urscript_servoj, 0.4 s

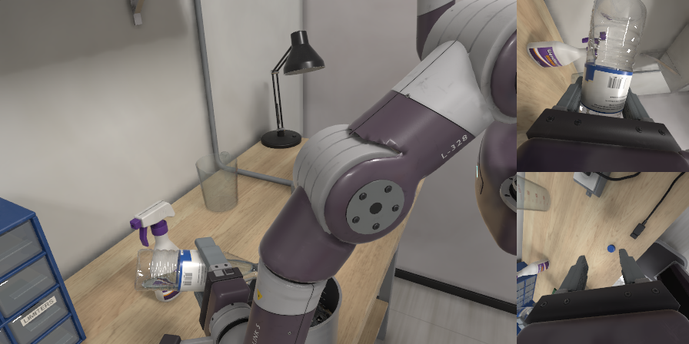R joints -10 16 40 129 1 -31 -122, 359 -138 1106, 43 7 -90, -67 -64 -37, 58. L joints 45 64 51 51 -78 -91 -91, 511 328 1099, 83 -55 6, -19 -17 97, 64. Torso joints 946. Camera 166 676 1513, 48 -75 -47, -86 -51 -6
servoj([-0.1686, 0.2862, 0.6971, 2.2554, 0.0098, -0.5454, -2.1234]) # right
rq_move(99) # right
servoj([0.7808, 1.1146, 0.8885, 0.8967, -1.3551, -1.5843, -1.5849]) # left
rq_move(80) # left
set_torso([0.946])

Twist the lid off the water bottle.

servoj([-0.1692, 0.2862, 0.6971, 2.2554, 0.0109, -0.5453, -2.1240]) # right
servoj([0.7820, 1.0999, 0.9157, 0.8922, -1.3596, -1.6173, -1.6813]) # left
rq_move(91) # left
